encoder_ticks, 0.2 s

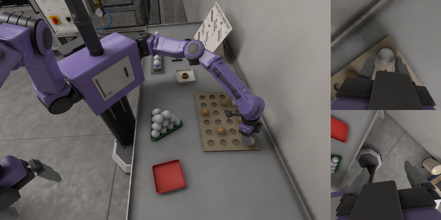R joints 166 -15 -45 96 52 -101 -14, 407 -421 1224, 0 0 -100, 0 -100 0, 94. L joints 98 19 55 42 -47 -68 35, 737 245 923, 31 0 -95, -5 -100 -2, 52. Torso joints 754. Base. Camera 704 -244 1623, -44 41 -80, 74 67 -7
3932,1878,1541,3144,2641,897,1893,94,3166,2259,2669,2525,1514,1274,2443,52,754,0,0,2048

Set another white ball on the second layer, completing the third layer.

3933,1877,1540,3145,2641,896,1893,94,3145,2244,2669,2494,1516,1284,2427,52,754,0,0,2048
